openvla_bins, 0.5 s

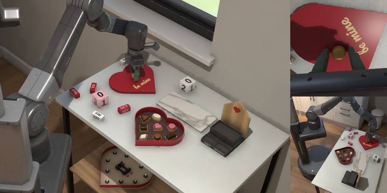R -45 -97 2129, -5 76 65, 26 64 -72, 42. Base. Camera 1360, 6 -75 -65

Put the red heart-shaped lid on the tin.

128 130 130 128 128 128 0 128 128 128
